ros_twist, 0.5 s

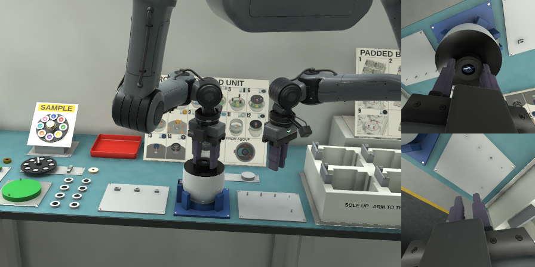R 145 -107 157, 0 0 -100, 48 -88 0, 19. L 242 69 137, 0 -1 -100, 76 65 -1, 45. Base. Camera -968 487 780, 87 -29 -40, -30 -95 4

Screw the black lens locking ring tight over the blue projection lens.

right_twist: {linear: {x: 0.000, y: 0.000, z: 0.000}, angular: {x: 0.00, y: 0.00, z: 0.00}}
right_gripper: {position: 0.059}
left_twist: {linear: {x: 0.001, y: -0.002, z: 0.020}, angular: {x: 0.00, y: 0.00, z: 0.00}}
left_gripper: {position: 0.080}
cmd_vel: {linear: {x: 0.000, y: 0.000}, angular: {z: 0.000}}
